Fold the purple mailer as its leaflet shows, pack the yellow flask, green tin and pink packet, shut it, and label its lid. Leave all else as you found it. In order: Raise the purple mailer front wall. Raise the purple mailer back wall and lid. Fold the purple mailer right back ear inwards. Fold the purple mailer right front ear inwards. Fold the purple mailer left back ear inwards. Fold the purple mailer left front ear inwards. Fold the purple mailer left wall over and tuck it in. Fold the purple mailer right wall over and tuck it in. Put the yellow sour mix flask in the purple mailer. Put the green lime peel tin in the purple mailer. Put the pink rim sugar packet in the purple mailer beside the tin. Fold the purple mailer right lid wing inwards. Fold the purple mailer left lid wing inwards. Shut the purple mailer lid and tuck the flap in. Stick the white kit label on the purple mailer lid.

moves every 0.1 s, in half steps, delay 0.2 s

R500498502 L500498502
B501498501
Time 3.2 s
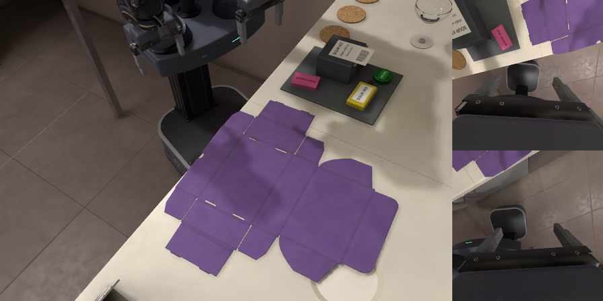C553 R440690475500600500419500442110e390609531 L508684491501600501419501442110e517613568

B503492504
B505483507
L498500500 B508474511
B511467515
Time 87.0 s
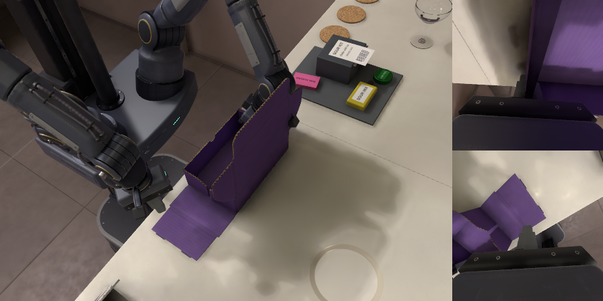C553 R440717374524597510409525466000e376609399 L494733450466590526440500420009e487626485

R475520474511500466500
R475520474512500468500
R475520474512498468500 L499500503494500505500
R476518476511498466500 L499500503489500509500
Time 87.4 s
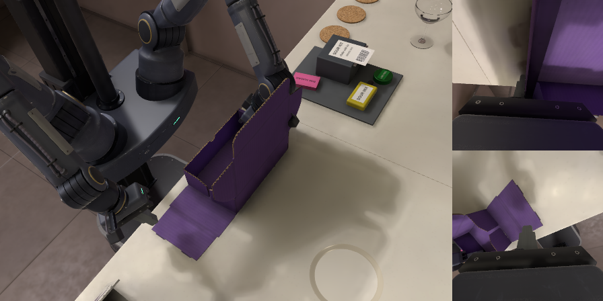C553 R436721369543589517417546469000e373610395 L494733450466590526440500420009e487626485

R476516476511500466500 L502500504485500511500
R478522477511500466500 L502500504487500510500
R491542491507500477500 L501500502492500506500
R503560507503500488500
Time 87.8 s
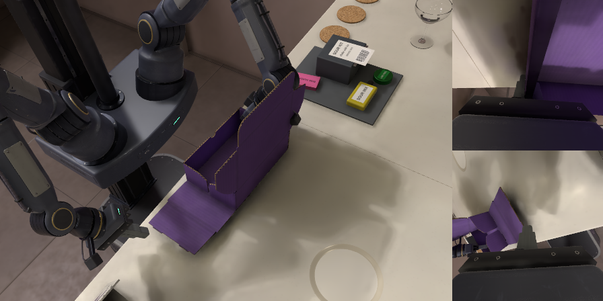C553 R431726363564573524432568475000e374615386 L494733450459590518440488421009e490627490

R506548513
L499500503
hold
hold
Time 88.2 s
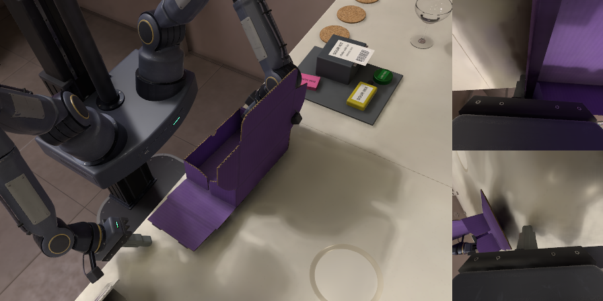C553 R432734364566571525434571475000e377621377 L494733450459589518440488421009e490627490

hold
hold
R502498504
hold
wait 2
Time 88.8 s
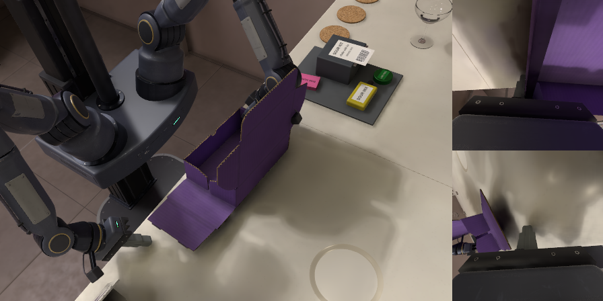C553 R432734365566571525434571475000e377621377 L494733450459589518440488421009e490627490

R511498519
R526498537
R532498547
R531496543
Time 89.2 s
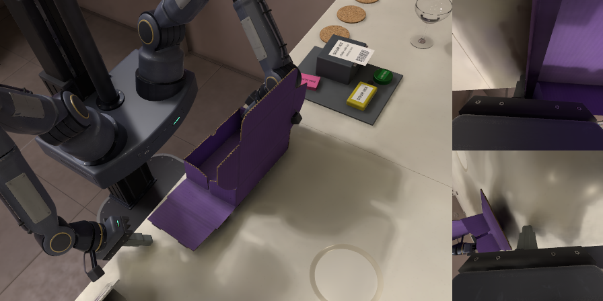C553 R434734367566571525434571475000e377620378 L494733450459589518440488421009e490627490

R520484530 L498500501505500498500
R510468513500498500515 L497502499510500493500
R510450507500484500500 L497504499513500490500
R516440506500470500530 L497504499513500490500
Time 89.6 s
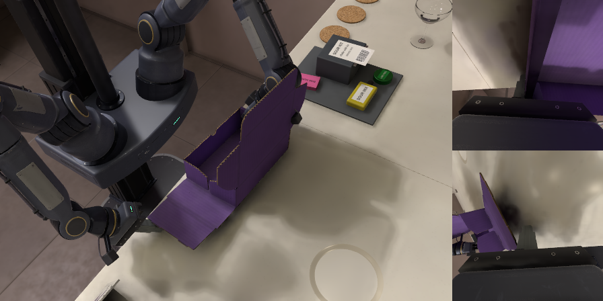C553 R439731374566571525434571475000e377618381 L494733450461590521440492421009e489627488

R525440511500462500500
R531444515500462500524 L498504501
R530458517500468500500 L499504503502502499500
R527470516502474499500
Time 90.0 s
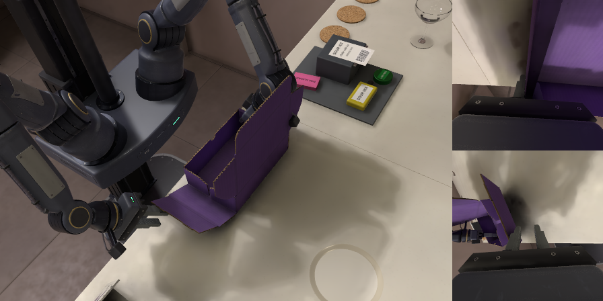C553 R444719376558571540441570460043e377615386 L494733450465590525440499420009e487626486

R525478517502480499500
R525478517500482500515
R525480517498482501500
R525484517495482502500
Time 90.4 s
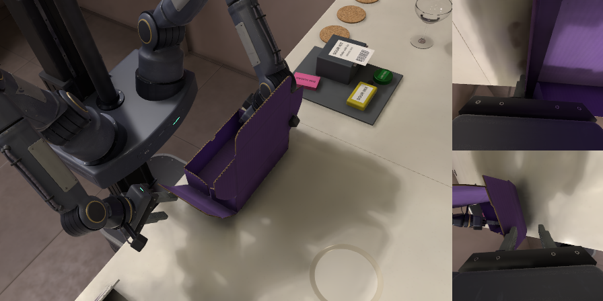C553 R448715378551571548448571452052e380615386 L494733450465590526440500420009e487626486

R526486519495482504500
R530484522494482505500
R538482540489488509500
R544482559482496513500
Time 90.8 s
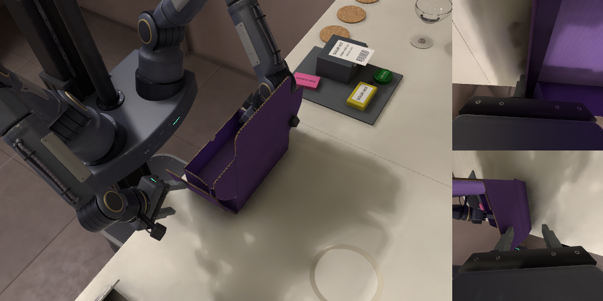C553 R453711381543574552453568443059e383615386 L494733450465590526440500420009e488626486

R542490564482498513500
R535508552485500511500
R524512533487502510500
R521518532485502511500
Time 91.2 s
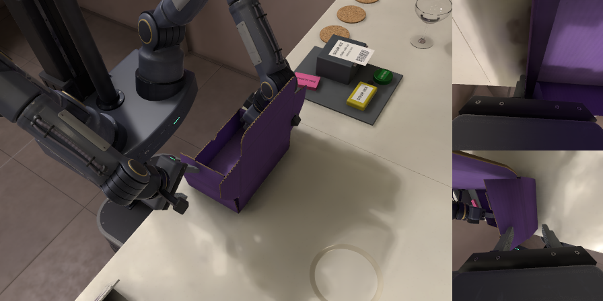C553 R462709392533583544450556434060e386613391 L495733450465590526440500420009e487626485

R526534539479500516500
R527546540473500519495
R520544530472500521500
R511534519471500522493e564498543
